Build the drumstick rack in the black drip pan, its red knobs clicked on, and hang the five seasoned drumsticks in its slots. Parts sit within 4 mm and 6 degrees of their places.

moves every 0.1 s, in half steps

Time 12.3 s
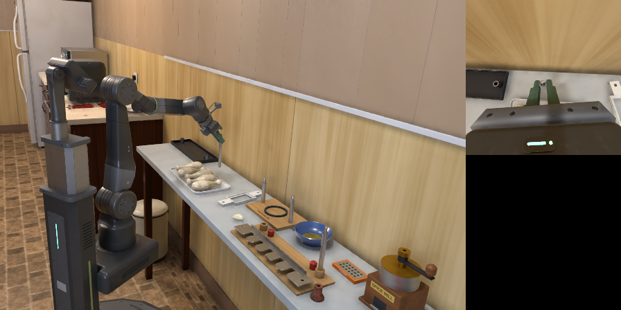C519 R495635699552577538559500419013e401566613

B517519500
B512513499
B507507499
B503503500
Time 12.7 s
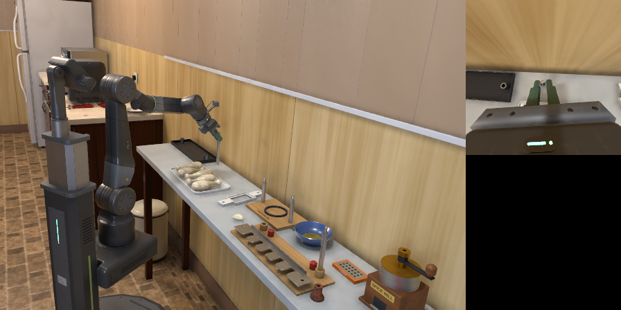C519 R493634705552576538559500419013e399566621

hold
hold
R489500518500498500500
R475502541500496500500
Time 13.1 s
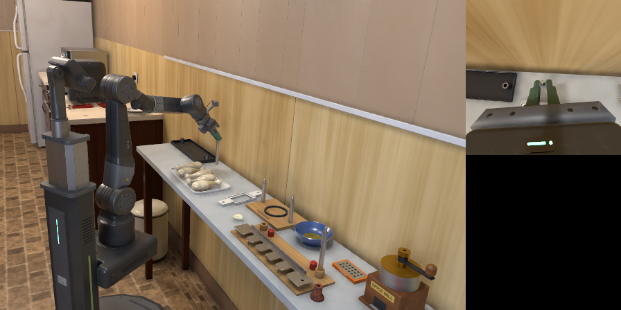C519 R492635708552577538560500420013e399566622

R462504563500494500500
R453506577500494500500
R448508584500492500500
R449506585502492499500
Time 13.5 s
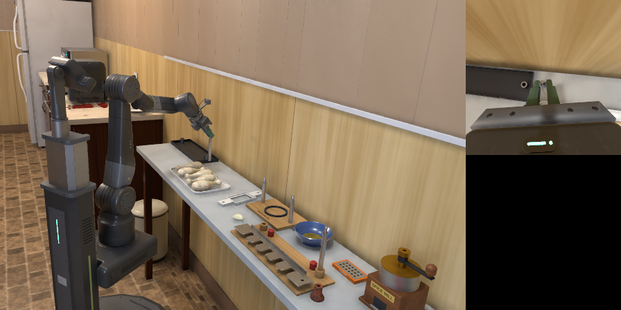C519 R482636725550577540563499423013e401567628

R449506585502492499500
R447508587501492502500
R448506588501492502500
R450506587500492500500
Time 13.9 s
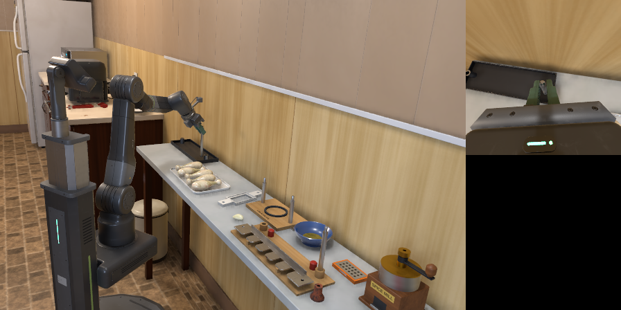C519 R470638745548577543568500426013e402569639

R449506585502492499500
R447506587502492499500
R447506587500492500500
R449506585501492502500
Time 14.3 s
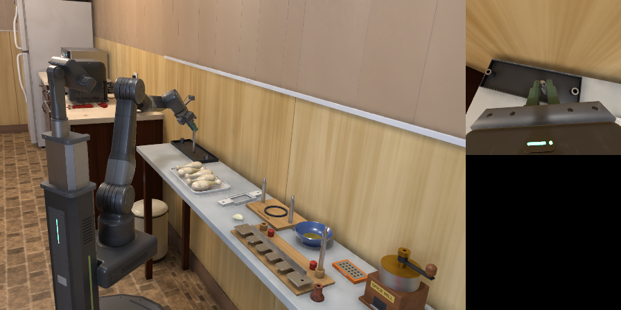C519 R459640765545577546572499430013e402573652

R448504584503492500500
R448504584502492499500
R449506585500492500500
R450506584500492500500
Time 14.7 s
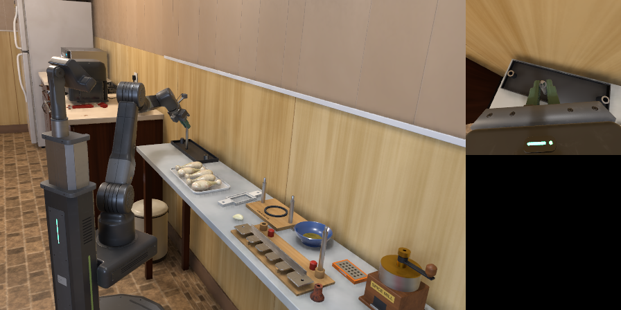C519 R447641784542577548576499434013e400579667

R451504581502492499500
R455504573503492500500
R465504556501494502500
R477500539500496500500
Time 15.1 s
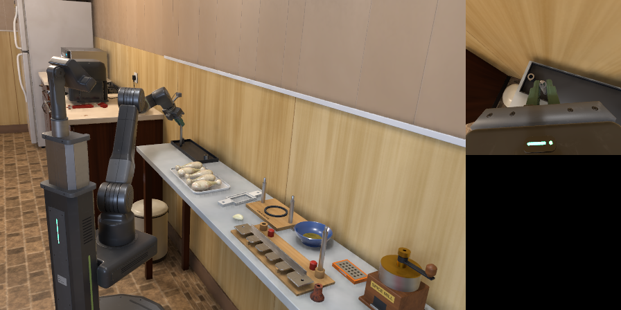C519 R438643799540576551579500438013e397587679

R487498520
hold
hold
hold
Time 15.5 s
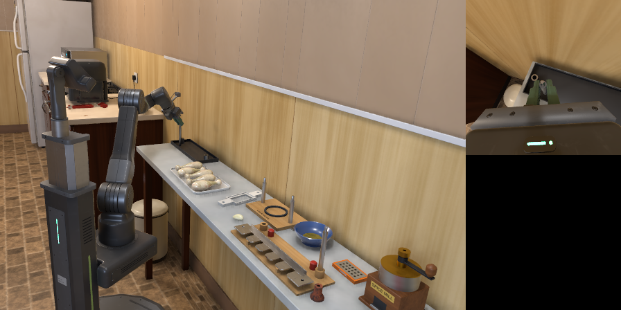C519 R437643801540576551579500439013e396589681

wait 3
R502496496
hold
R502498496
hold
hold
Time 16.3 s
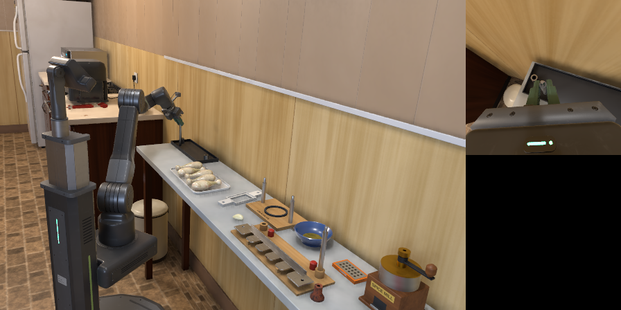C519 R437643801540576551579500439013e396589681

hold
R500496497500500500509
hold
hold
R500500497
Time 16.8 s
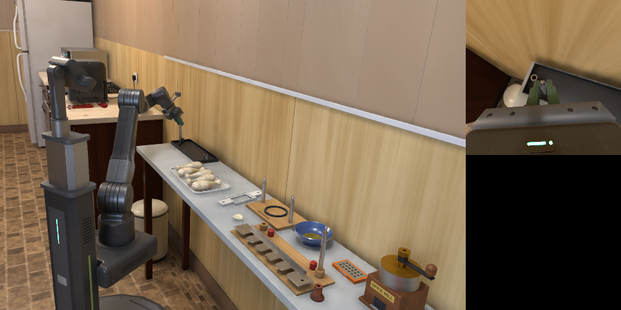C519 R437643801540576551579499439013e396589681

R500510497
R500520497
R502524496500500500509
R500534497
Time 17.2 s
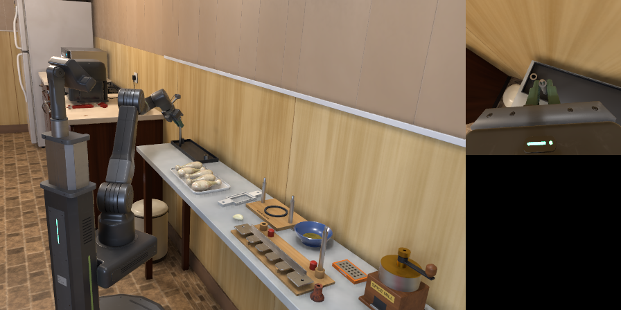C519 R437646801540576551579500439014e396589681

R502534499
R500530497
R500528497
R500530497
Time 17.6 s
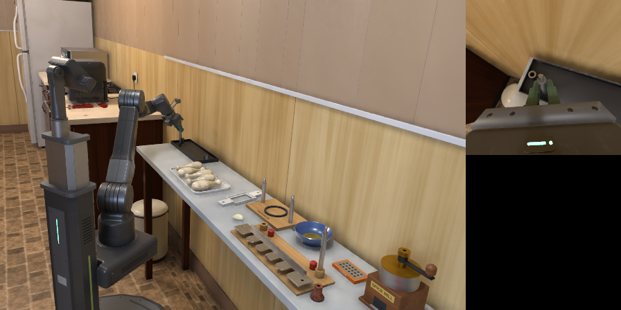C519 R437652801540576551579500439014e397590683

R500530497
R500526497
R500518497
hold
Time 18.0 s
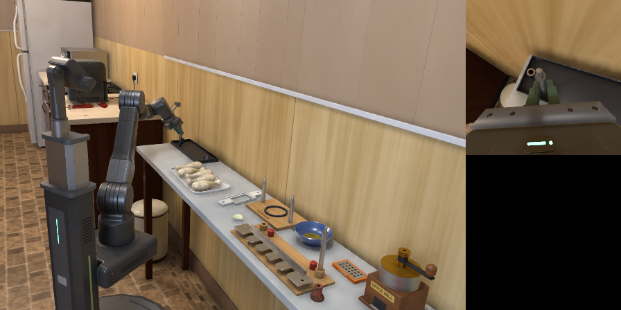C519 R437656801540576551579499439014e397590683

hold
hold
R500502497501500502490
hold
R500500497
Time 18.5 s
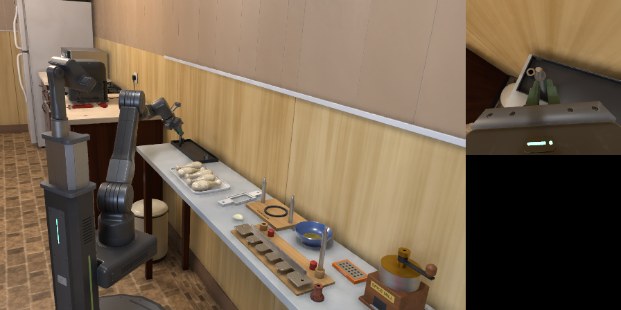C519 R437657801540576551579500439013e397590683

hold
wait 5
R500484497
R502464499
R505444504
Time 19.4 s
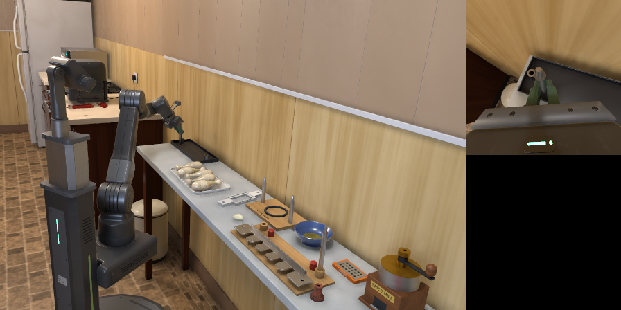C519 R437653801540576551579500439013e397590683

R509440506
R509450506
R506464505
R504480502
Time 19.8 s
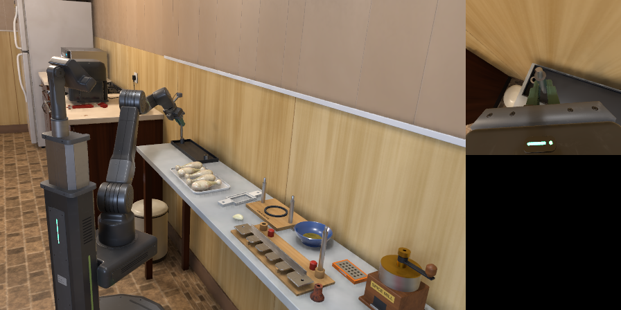C519 R439643803539576551579500439013e397590683

hold
hold
hold
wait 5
R499498518
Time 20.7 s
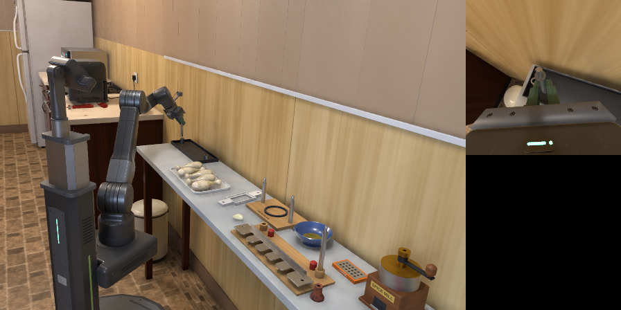C519 R439642803540576551579500439013e397590683

R499500538
R498506551
R497504550
R497512537
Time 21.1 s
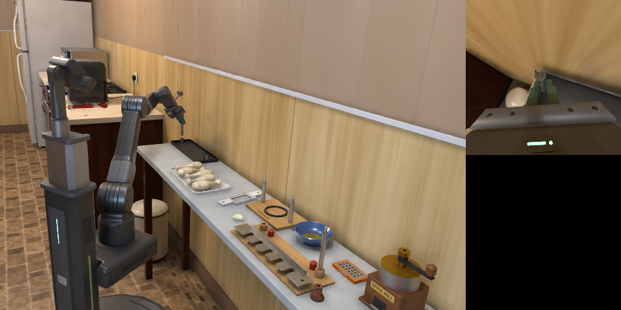C519 R439643813540576551579500439013e397599693

R500520520
R500522507
R500522500
R500524497
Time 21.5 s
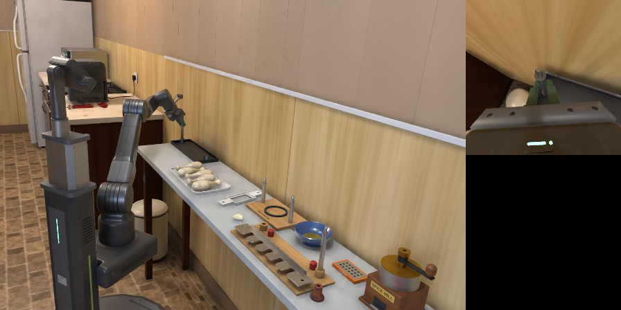C519 R438649817540576551579500439013e397603696

R502520496
R500512497
hold
hold
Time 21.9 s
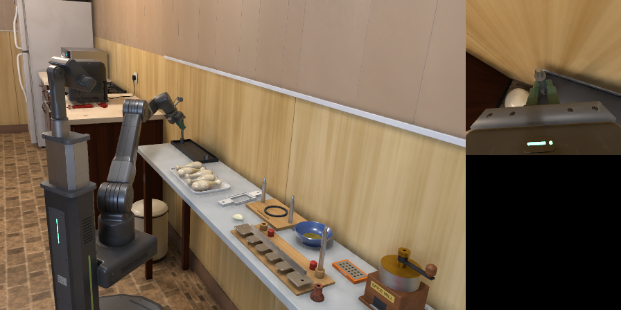C519 R438652817540576551579500439013e397603696

hold
R500506497
R500516497
R502520499
R500518497500500500532
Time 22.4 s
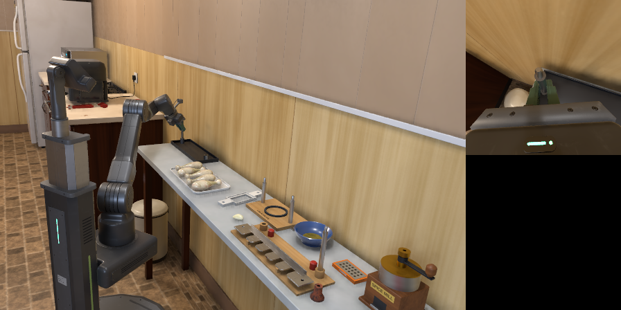C519 R439655817540576551579500439013e397603697

R500510497
hold
hold
hold
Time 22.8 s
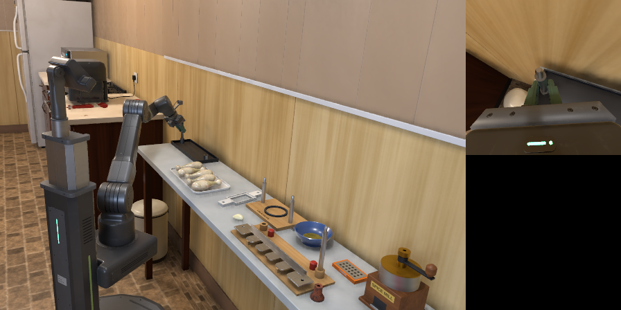C519 R438657817540576551579500439029e397603697

hold
hold
hold
hold
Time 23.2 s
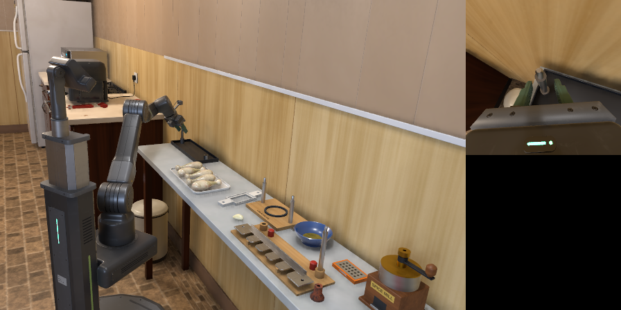C519 R438657817540576551579500439045e397603697

hold
hold
R493490488
R485480476
